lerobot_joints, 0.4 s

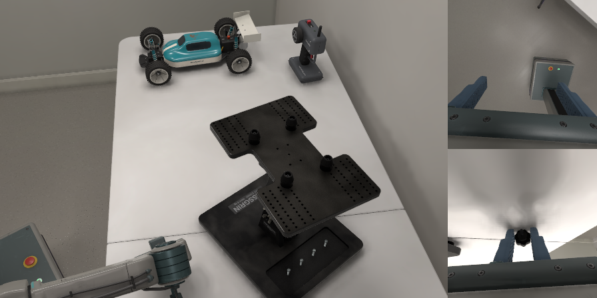R joints 4 43 73 81 -84 -97, 477 -484 758, 11 60 -80, -98 17 0, 24. L joints -15 145 121 135 -51 22, 450 377 1186, 0 0 -100, 0 -100 0, 110. Torso joints 791. Camera 300 -1018 1691, 39 56 -73, 81 -58 -1
{"right_j1.pos": 3.8, "right_j2.pos": 43.2, "right_j3.pos": 72.7, "right_j4.pos": 81.1, "right_j5.pos": -84.0, "right_j6.pos": -96.9, "right_grip.pos": 22, "left_j1.pos": -14.8, "left_j2.pos": 145.0, "left_j3.pos": 121.1, "left_j4.pos": 134.5, "left_j5.pos": -51.0, "left_j6.pos": 22.4, "left_grip.pos": 100, "t1.pos": 791.5}

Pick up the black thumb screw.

{"right_j1.pos": 4.2, "right_j2.pos": 42.9, "right_j3.pos": 71.4, "right_j4.pos": 82.1, "right_j5.pos": -84.3, "right_j6.pos": -98.2, "right_grip.pos": 41, "left_j1.pos": -14.9, "left_j2.pos": 145.0, "left_j3.pos": 121.1, "left_j4.pos": 134.5, "left_j5.pos": -51.0, "left_j6.pos": 22.4, "left_grip.pos": 100, "t1.pos": 791.5}
